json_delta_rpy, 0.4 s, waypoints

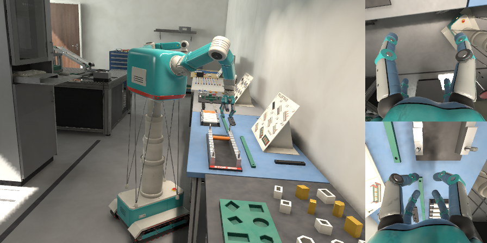R 225 -470 129, 1 -1 -100, -10 100 -1, 42, tips 0 -28 123, 28 0 123, 0 27 123, -28 0 123. L 472 338 296, 0 0 -100, 0 -100 0, 126, tips 0 73 123, 73 0 123, 0 -73 123, -73 0 123. Base. Camera -1014 -1677 559, 58 77 -27, 81 -59 6

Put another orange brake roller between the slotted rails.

{"right": {"position": {"x": 99.9, "y": 111.1, "z": -1.6}, "rotation": {"roll": 0.1, "pitch": -0.1, "yaw": -0.1}, "thumb": {"thumb_x": 0.0, "thumb_y": 0.4, "thumb_z": 0.0}, "index": {"index_x": -0.4, "index_y": 0.0, "index_z": 0.2}, "middle": {"middle_x": 0.0, "middle_y": 0.3, "middle_z": 0.1}, "ring": {"ring_x": -0.3, "ring_y": 0.0, "ring_z": 0.1}}, "left": {"position": {"x": 0.0, "y": 0.1, "z": -0.1}}}
